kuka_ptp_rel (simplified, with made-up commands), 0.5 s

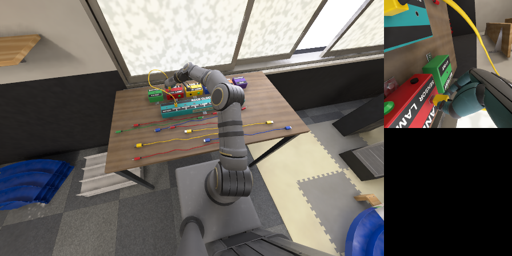R joints 14 55 30 63 27 39 -120, 674 141 75, 55 5 -83, 0 100 6, 2, tips 13 31 104, 13 52 105, 6 38 53. Torso joints 468. Base. Camera 7 144 626, 52 -11 -85, -21 -98 0

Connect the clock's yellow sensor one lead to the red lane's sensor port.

PTP_REL {A1 0.25, A2 1.32, A3 0.31, A4 0.06, A5 0.08, A6 -0.84, A7 -1.15}
GRIP(0.0)
